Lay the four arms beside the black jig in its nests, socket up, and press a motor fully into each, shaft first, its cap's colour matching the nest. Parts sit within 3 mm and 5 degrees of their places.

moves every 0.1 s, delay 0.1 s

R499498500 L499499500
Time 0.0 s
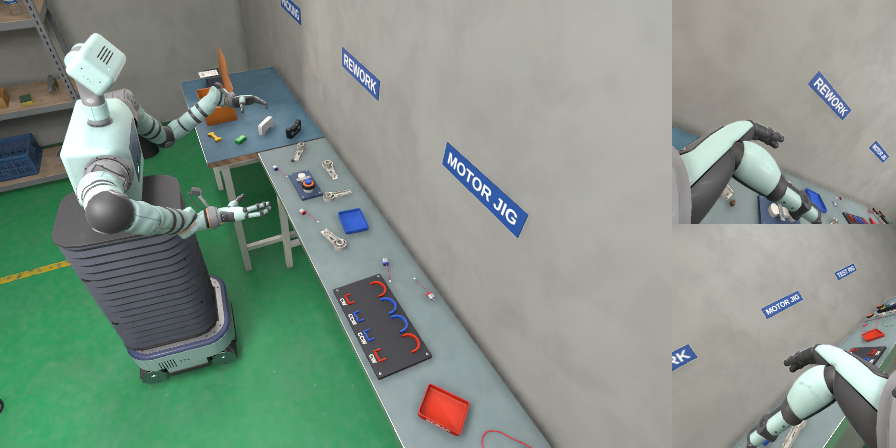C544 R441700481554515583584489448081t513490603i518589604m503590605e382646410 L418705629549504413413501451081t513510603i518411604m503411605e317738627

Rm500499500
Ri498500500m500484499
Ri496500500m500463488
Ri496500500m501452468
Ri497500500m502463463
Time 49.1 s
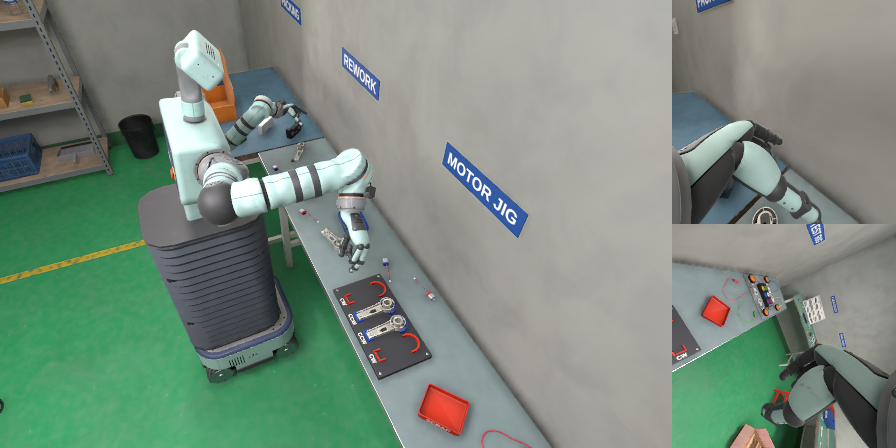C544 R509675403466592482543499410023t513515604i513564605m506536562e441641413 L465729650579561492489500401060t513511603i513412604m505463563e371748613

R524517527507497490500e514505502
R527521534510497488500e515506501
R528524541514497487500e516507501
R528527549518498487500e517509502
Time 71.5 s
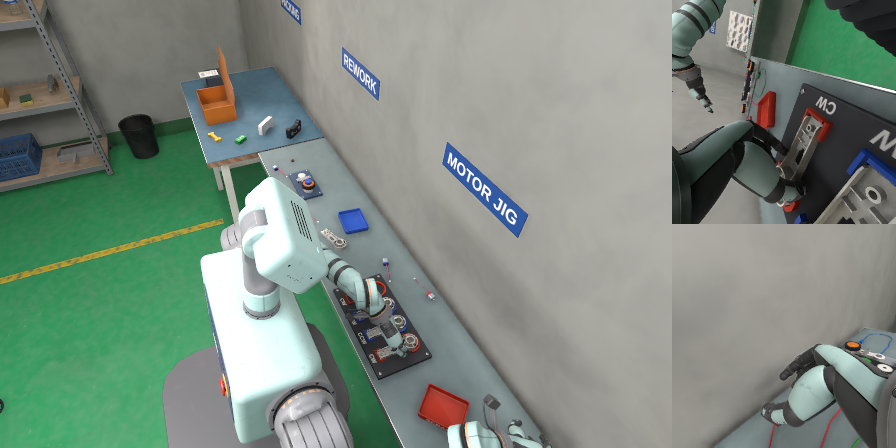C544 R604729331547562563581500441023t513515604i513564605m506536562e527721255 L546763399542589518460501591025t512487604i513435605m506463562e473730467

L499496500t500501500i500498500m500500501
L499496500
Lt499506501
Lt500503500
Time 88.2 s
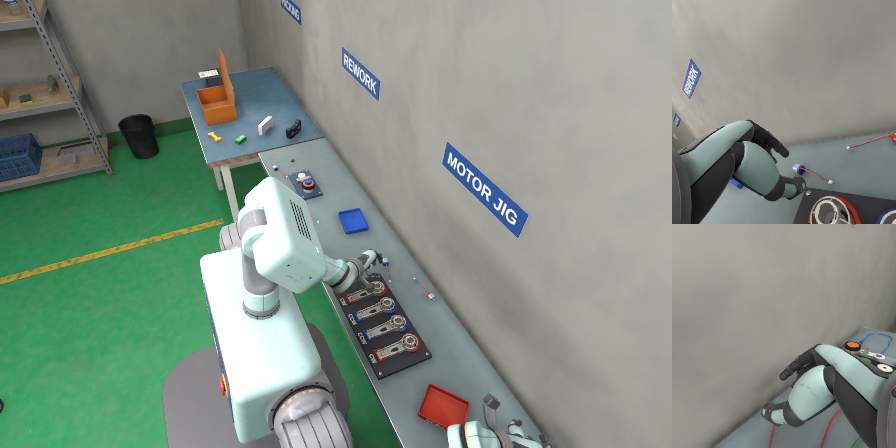C544 R604729331547562563581500441023t513515604i513564605m506536562e527721255 L534746457541588525461542418020t513483604i513438605m505463562e449732472

L509493512513521523500
L509493511513521523500
L509494511513521523500
L510494512513520523500
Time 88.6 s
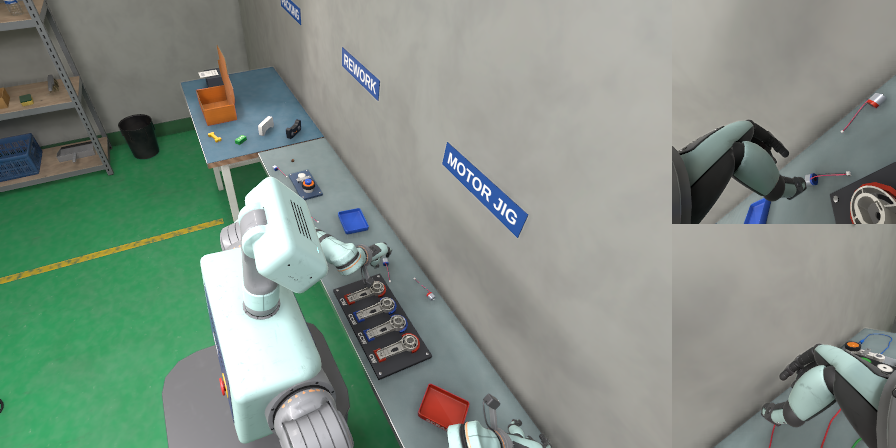C544 R604729331547562563581500441023t513515604i513564605m506536562e527721255 L538744462518592534425535444020t513483604i513438605m505463562e454720481

L511494512513520523500
L512495511513520523500
L511500509511519520500
L508507507510516516500e515479506
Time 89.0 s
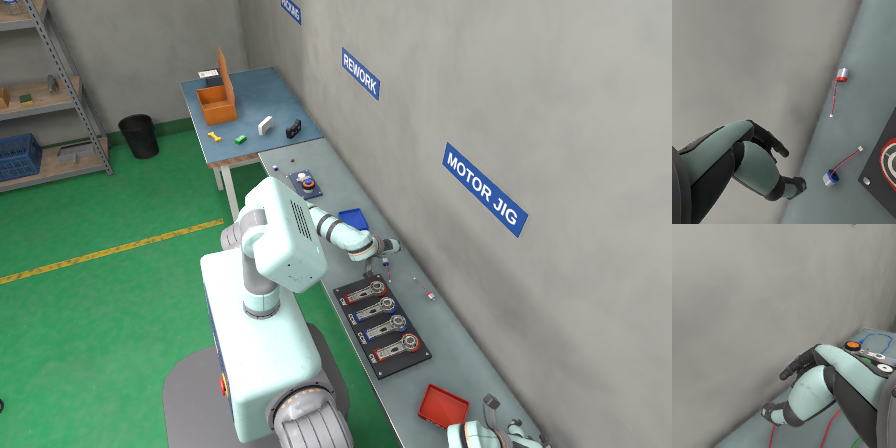C544 R604729331547562563581500441023t513515604i513564605m506536562e527721255 L542743468499587550404513476020t513483604i513438605m505463562e461709486

L504512505507510511500e513482505
L501512503503504505500
L500509501
L499505500499500500500
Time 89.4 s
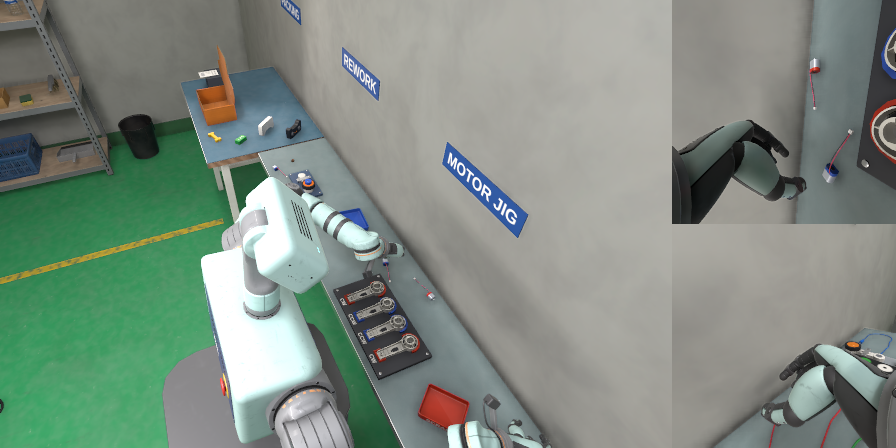C544 R604729331547562563581500441023t513515604i513564605m506536562e527721255 L544748470494581558401500489020t513483604i513438605m505463562e465703488

L499502500
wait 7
L499498499
hold
hold
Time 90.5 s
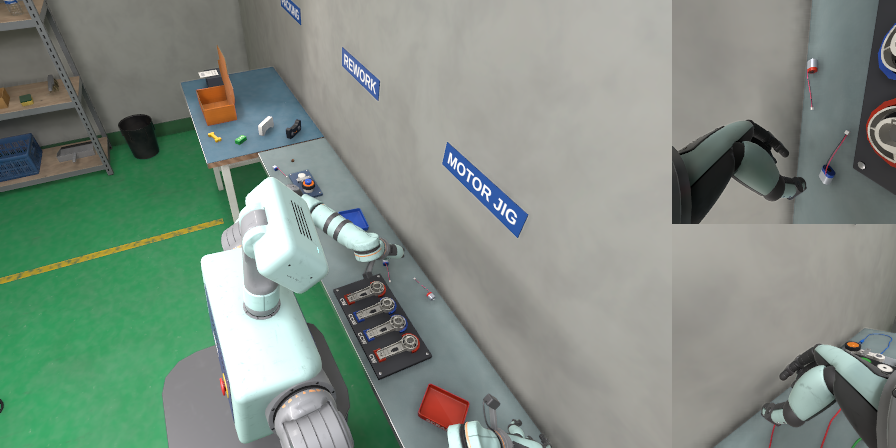C544 R604729331547562563581500441023t513515604i513564605m506536562e527721255 L544749470494582557401500489020t513483604i513438605m505463562e465704488

hold
L499508502
L498517505
L498524507
L498527509
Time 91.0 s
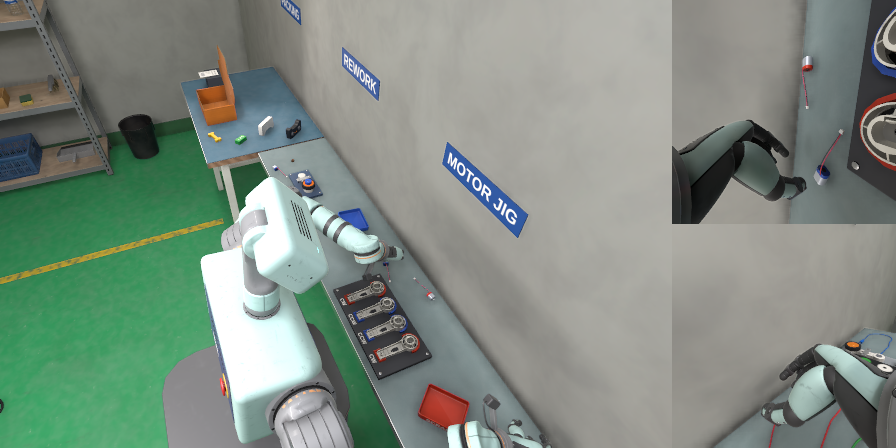C544 R604729331547562563581500441023t513515604i513564605m506536562e527721255 L544753471494582557401500489020t513483604i513438605m505463562e464706487

L498525510
L497519510
L498513508
L499509506
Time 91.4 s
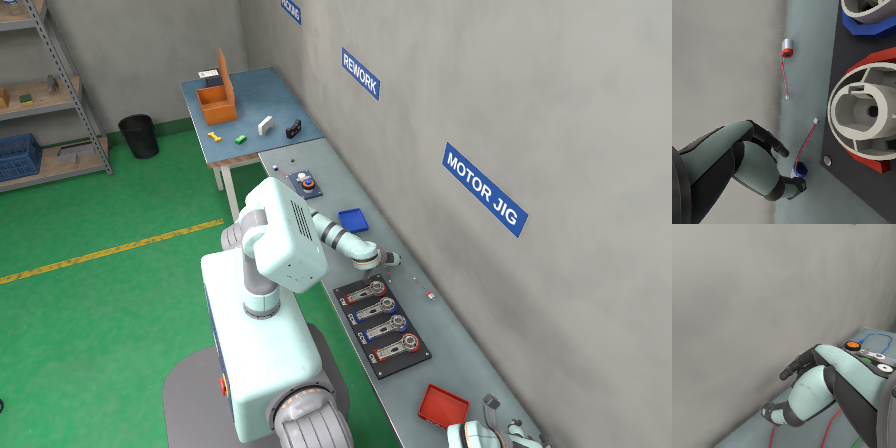C544 R604729331547562563581500441023t513515604i513564605m506536562e527721255 L544764475494582557401500489020t513483604i513438605m505463562e461711485

L499504503
hold
hold
Lt500495500i500504500
hold
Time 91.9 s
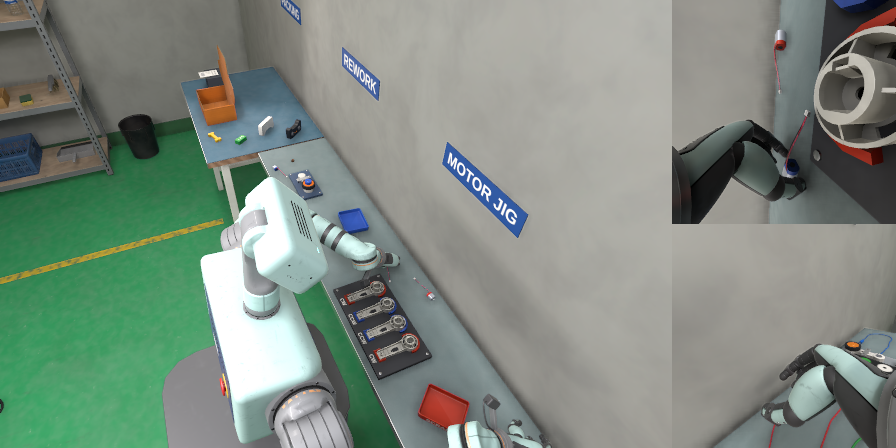C544 R604729331547562563581500441023t513515604i513564605m506536562e527721255 L543767477494582557401500489020t513483604i513438605m505463562e460712485

Lt500495500i500504500
Lt500495500i500504500
L499499500t500496500i500504500
Lt500496500i500504500
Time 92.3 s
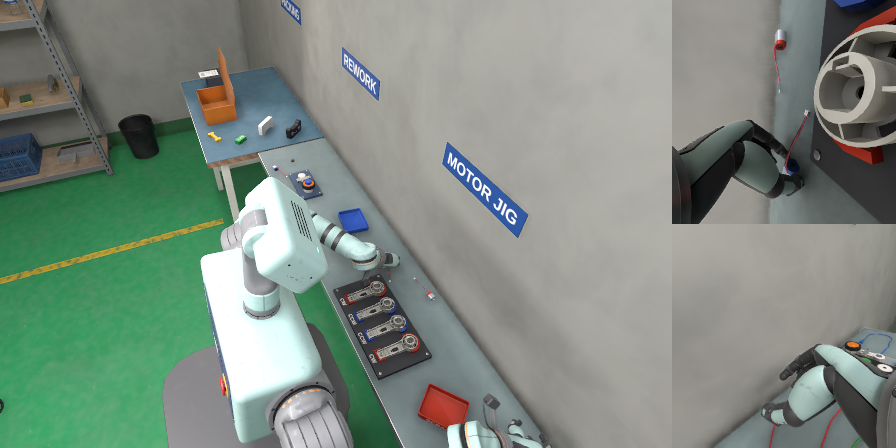C544 R604729331547562563581500441023t513515604i513564605m506536562e527721255 L543767477494582557401500489014t513479605i513442605m505463562e460712485

Lt500496500i500504500
Lt500496500i500504500
Lt500495500i500505500
Lt501496499i501504499
Lt501491497i501509497m500500497
